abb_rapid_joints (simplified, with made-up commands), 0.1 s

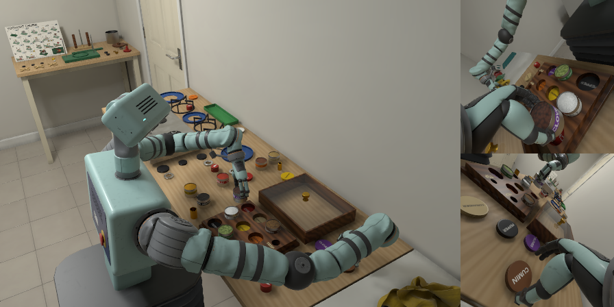R joints 63 43 -34 46 126 -101 -47, 602 -278 52, 0 0 -100, 13 99 0, 70, tips 12 -2 104, 20 80 105, 5 80 105. L joints 53 50 -37 107 121 -94 -12, 439 118 111, 1 0 -100, 9 100 1, 45, tips 13 -9 105, 20 -67 105, 5 -67 105. Torso joints 256. Base. Camera -120 -917 969, 39 77 -51, 88 -47 -4
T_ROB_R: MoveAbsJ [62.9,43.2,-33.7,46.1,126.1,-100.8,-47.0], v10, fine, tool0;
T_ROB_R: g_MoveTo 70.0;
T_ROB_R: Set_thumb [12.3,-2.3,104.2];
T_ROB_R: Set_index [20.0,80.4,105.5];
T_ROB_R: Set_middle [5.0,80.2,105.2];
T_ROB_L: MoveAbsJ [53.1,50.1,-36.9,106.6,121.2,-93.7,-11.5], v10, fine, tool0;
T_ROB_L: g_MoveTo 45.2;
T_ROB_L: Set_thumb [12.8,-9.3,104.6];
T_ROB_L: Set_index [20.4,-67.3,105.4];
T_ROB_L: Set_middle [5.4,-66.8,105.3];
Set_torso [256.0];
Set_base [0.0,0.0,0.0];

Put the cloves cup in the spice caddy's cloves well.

T_ROB_R: MoveAbsJ [62.8,43.2,-33.7,46.2,126.0,-100.7,-46.9], v10, fine, tool0;
T_ROB_R: g_MoveTo 70.1;
T_ROB_R: Set_thumb [12.4,-2.3,104.2];
T_ROB_R: Set_index [20.0,80.6,105.4];
T_ROB_R: Set_middle [4.9,80.4,105.2];
T_ROB_L: MoveAbsJ [55.6,45.4,-40.7,109.7,119.4,-93.3,-8.3], v300, fine, tool0;
T_ROB_L: g_MoveTo 30.4;
T_ROB_L: Set_thumb [14.3,-29.5,101.5];
T_ROB_L: Set_index [19.2,-56.7,104.2];
T_ROB_L: Set_middle [5.3,-56.3,103.0];
Set_base [0.0,-0.2,0.0];
